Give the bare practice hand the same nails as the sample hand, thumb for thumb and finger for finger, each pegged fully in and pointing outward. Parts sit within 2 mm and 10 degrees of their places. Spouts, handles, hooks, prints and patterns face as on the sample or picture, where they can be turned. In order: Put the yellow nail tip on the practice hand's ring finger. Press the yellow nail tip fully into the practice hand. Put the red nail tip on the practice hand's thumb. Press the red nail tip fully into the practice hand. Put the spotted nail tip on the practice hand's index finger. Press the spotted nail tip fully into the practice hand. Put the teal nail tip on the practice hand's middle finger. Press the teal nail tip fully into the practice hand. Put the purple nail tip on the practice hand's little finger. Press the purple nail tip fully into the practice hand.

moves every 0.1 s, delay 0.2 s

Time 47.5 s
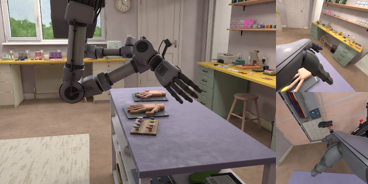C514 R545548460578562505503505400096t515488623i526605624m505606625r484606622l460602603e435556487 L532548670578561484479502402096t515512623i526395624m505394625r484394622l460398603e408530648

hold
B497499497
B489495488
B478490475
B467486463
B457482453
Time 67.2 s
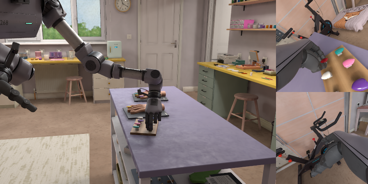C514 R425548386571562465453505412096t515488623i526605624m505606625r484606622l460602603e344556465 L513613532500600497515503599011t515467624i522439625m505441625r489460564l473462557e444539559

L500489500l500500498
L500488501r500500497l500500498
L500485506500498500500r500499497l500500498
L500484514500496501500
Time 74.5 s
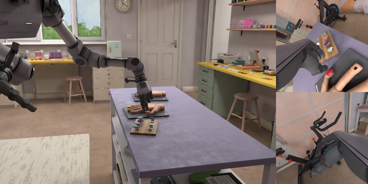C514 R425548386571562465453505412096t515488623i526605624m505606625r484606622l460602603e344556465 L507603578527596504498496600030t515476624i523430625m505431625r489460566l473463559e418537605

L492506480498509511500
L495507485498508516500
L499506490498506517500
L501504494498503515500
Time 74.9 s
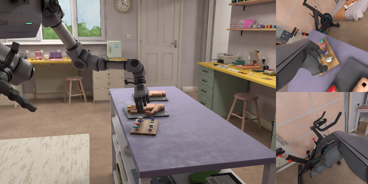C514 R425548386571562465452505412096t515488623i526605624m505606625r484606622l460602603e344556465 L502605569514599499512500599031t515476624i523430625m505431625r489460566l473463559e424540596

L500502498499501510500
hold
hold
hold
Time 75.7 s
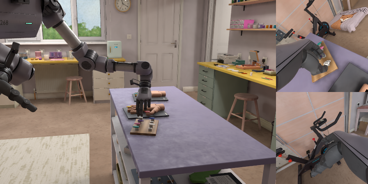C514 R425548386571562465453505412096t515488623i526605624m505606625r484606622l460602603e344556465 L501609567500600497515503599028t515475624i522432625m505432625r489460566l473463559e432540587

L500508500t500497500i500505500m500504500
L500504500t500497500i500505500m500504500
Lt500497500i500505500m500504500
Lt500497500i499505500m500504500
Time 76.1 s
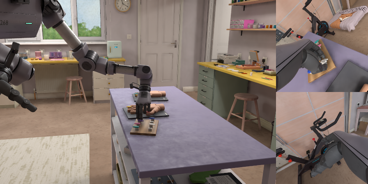C514 R425548386571562465453505412096t515488623i526605624m505606625r484606622l460602603e344556465 L501613567500600497516503599018t515471624i522438625m505437625r489460566l473463559e433540585

Lt500497500i499505500m500504500
Lt500501500i500501499m500505500
Li500500499m500502500
Lt500495499i500504499m500501499r500500499
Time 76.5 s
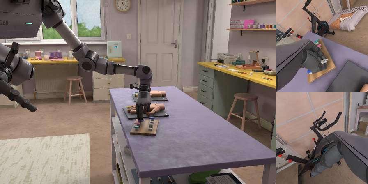C514 R425548386571562465453505412096t515488623i526605624m505606625r484606622l460602603e344556465 L501613567500600497516503599013t515470624i521442626m505441625r489460566l473463559e433540585

Lt501490498i499506499m500501499r500500497l500500498
Lt501490498m500502499
L500496500i499506498m500503499r500500497l500500497
L500492500m500504498r500500497
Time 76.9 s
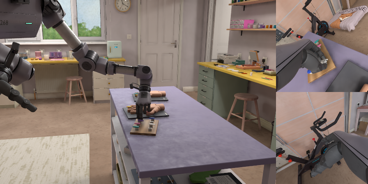C514 R425548386571562465453505412096t515488623i526605624m505606625r484606622l460602603e344556465 L501613567500600497516503599012t515469624i521442626m505441625r489460564l473463558e433540585

L500489500l500500498
L500487501r500500497l500500498
L499485504499497500500
L497483509499494500500t501491498m500502499r500499497l500499498
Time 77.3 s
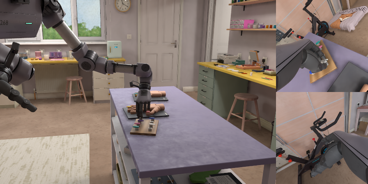C514 R425548386571562465453505412096t515488623i526605624m505606625r484606622l460602603e344556465 L501609567500600497516503599011t515469624i521443626m505442625r489460561l473463555e432540588

L493480520500492500500
L489480531500489500500r500499498l500499498
L485485541499487500500
L483493545499487500500m500503499r500499498l500499498
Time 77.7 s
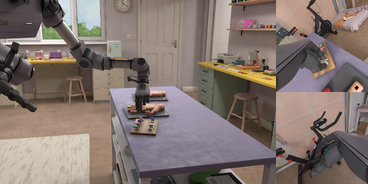C514 R425548386571562466453505412096t515488623i526605624m505606625r484606622l460602603e344556465 L498600577501600497502503600011t515469624i521443626m505442625r488459558l473462553e424536601

L485501541499488500500
L489507531499491500500
L493510519499493500500r500498499l500499499
L496508511500496500500
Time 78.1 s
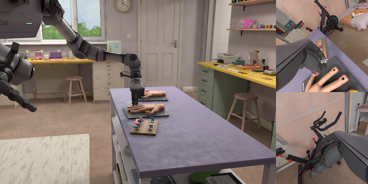C514 R425548386571562466453505412096t515488623i526605624m505606625r484606622l460602603e344556465 L492600591501600496487504599011t515469624i521443626m505442625r488458556l472461551e416526617

hold
L500502501
L500501500
hold
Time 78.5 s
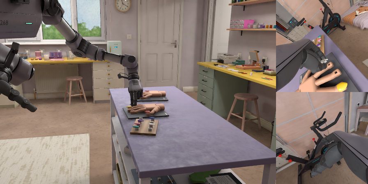C514 R425548386571562465453505412096t515488623i526605624m505606625r484606622l460602603e344556465 L491602594501600496484504599011t515469624i521443626m505442625r488457555l472460551e415526618

L499501500500499500500
L498508500499498501500
L496515499498496501500
L496516499498497501500
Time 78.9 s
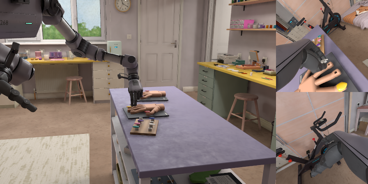C514 R425548386571562465453505412096t515488623i526605624m505606625r484606622l460602603e344556465 L491605594501600495482505598011t515469624i521443626m505442625r488457555l472460551e415526618

L497513500
L500509500
L500506499
L500504500
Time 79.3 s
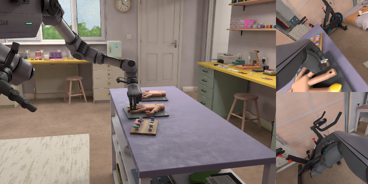C514 R425548386571562465453505412096t515488623i526605624m505606625r484606622l460602603e344556465 L490610593500600494480506598011t515469624i521443626m505442625r488457555l472460551e415529615

L500504501
hold
L499502500
Li499507498m500501500
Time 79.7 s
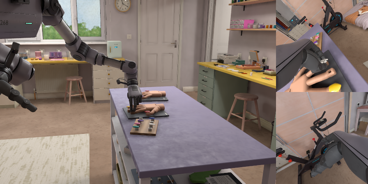C514 R425548386571562465453505412096t515488623i526605624m505606625r484606622l460602603e344556465 L490611594500600494480506598011t515469624i521443626m505442625r488457555l472460551e415530614

hold
Lt501493498i500505498
L499500499t500498499i500502499
L500499499t500501500i500499500m500500499
L500497500m500499500
L500495500i500499500
L500491500t500501500i500499500m500498500
